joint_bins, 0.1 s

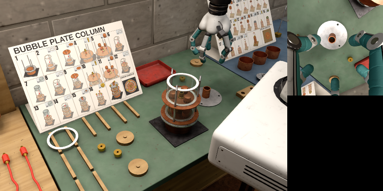R joints 39 25 118 0 36 -22, 419 -287 208, 0 0 -100, 96 -28 0, 87, tips 0 -53 147, 48 -16 147, 30 41 147, -30 42 147, -49 -16 147. Torso joints 814. Base. Camera 38 544 679, 51 -62 -60, -77 -64 0

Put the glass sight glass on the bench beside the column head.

121 119 136 128 129 135 174 128 125 128 131 127 128 130 130 128 126 130 128 125 127 128 128 128 128 128
